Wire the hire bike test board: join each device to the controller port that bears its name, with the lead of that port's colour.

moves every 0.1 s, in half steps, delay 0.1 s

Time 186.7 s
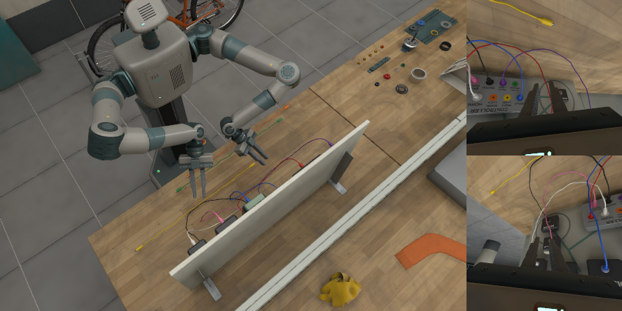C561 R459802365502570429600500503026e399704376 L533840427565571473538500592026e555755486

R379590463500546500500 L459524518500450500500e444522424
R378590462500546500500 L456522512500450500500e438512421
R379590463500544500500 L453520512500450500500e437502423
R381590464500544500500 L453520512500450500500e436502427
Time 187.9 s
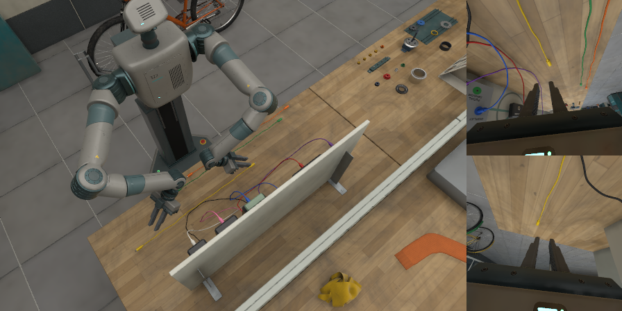C561 R403846347453571447575501434026e373744360 L512852432564570531457500590026e527759456

R413594466500526500500e433586501 L478556523499460502500e473534485
R431590467e448582506 L498568527499472502500e488542498
R451576474e464566506 L512568529499484502500
R469554481497502500500e480544504 L517554523
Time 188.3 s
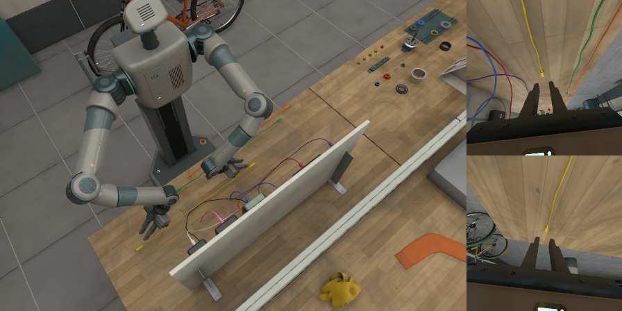C561 R389861341446571455565501424026e362758360 L509862435556570543440499580026e523764453

R483532489 L514536517
R490518494 L509520511
R494508498500500500500
hold
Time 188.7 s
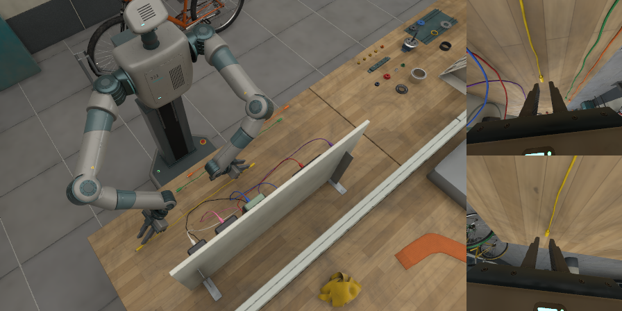C561 R386867339445570454565500424026e360763361 L511868438555571544438500578026e524769454

hold
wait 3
R502496504
R505496504 L503498503
hold
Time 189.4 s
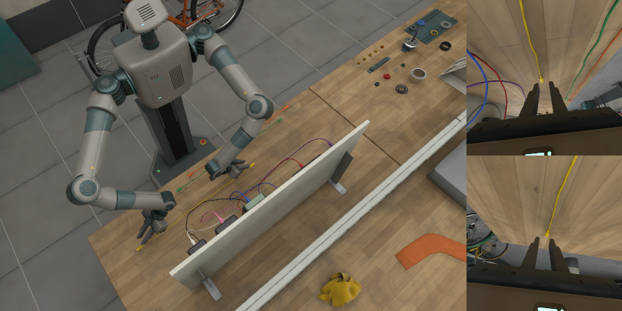C561 R386868338445570455565501424026e359764361 L511868438555571544438500579026e524769455

hold
hold
hold
R495512493e492522504 L510514506
R489526482498502499500e486538507 L522528511
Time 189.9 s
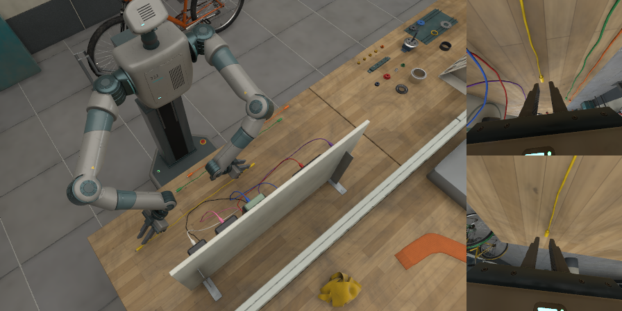C561 R387867339445570455565501424026e360764361 L511868438555571544438500579026e524769455

R482540474498504499500e486540507 L532540514
R479544472498504499500e492536506 L535544514
R481540476 L530540515
R483532483 L524532515
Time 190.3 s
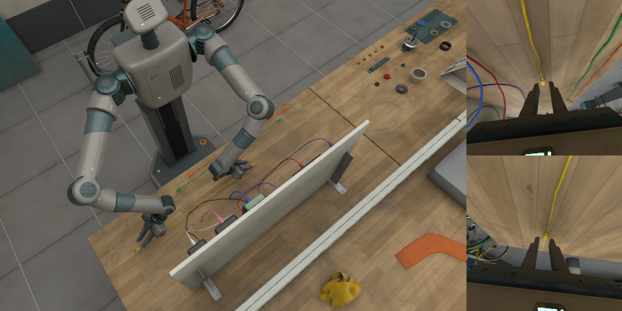C561 R384873335445570455563500423026e358769361 L515873439555571544438499578026e525772456

R488520490 L515522513
R491512495 L509514511
R494506498
L503504505
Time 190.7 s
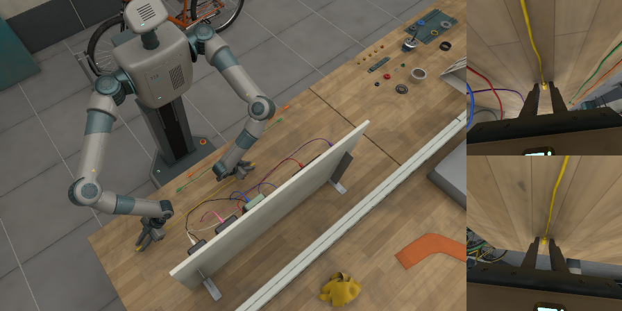C561 R382877332445570455563500422026e357772362 L519878441555571544438500578026e527775458

R499500502
hold
hold
hold
R500498503500500500474 L503500503500500500474
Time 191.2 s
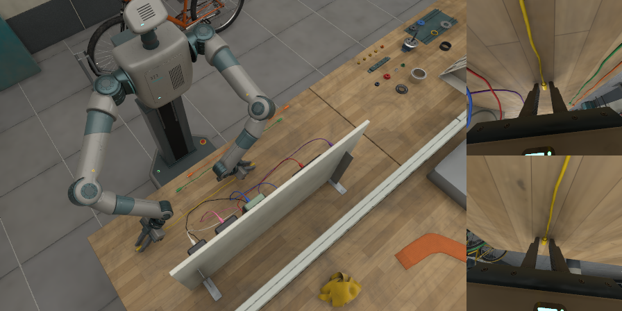C561 R382878332445570455563500422026e357772362 L519878441555571544438500579026e527775458

hold
hold
hold
R503484503 L499488502
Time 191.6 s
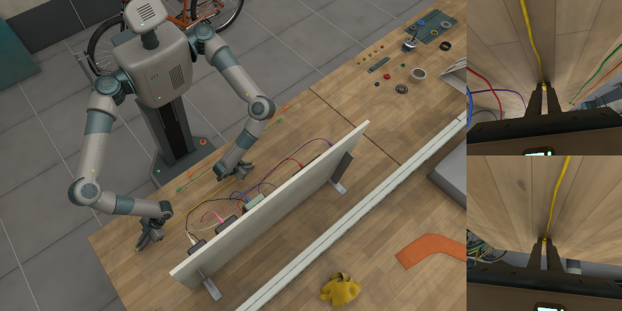C561 R382878332445571455563500422012e357772362 L519878441555571544438500579012e527775458

R507462504500498500500 L496464499500502500500
R515440504500488500500 L493442489500512500500
R525428505500476500500 L491428479500526500500
R533426504500464500500 L489428470500538500500
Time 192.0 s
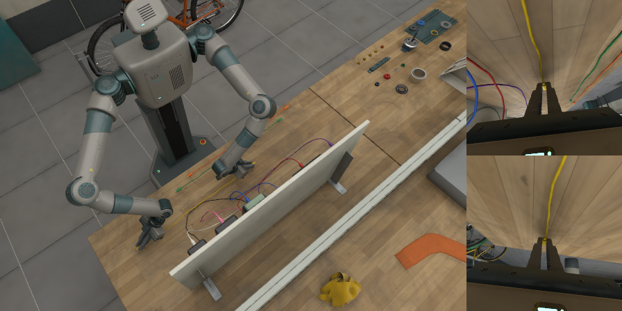C561 R383873332447571454566500425012e356769362 L519873440557571542441500581012e527772458

R539432504500456500500 L489434464500546500500
R541440504500452500500 L490440463500548500500
R543446502500452500500e468480504 L493446462500548500500
R543448505500454500500e466486506 L493450462500548500500
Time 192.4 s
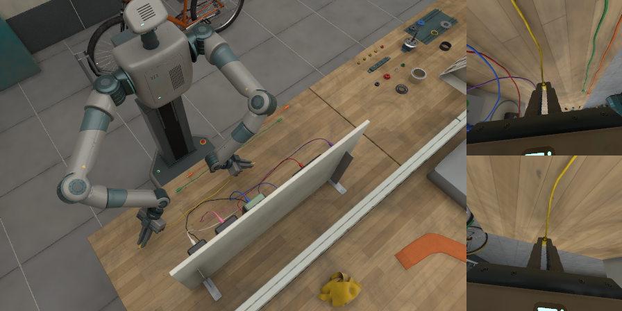C561 R389862332459571443582500442012e351762361 L517863434565571527462500592012e526763455

R545452506500456500500 L495450462500548500500
R545454506498458499500 L495452462500550500500
R546456508498462499500 L500452463498550499500
R546456510500464500500 L503452463498550499500
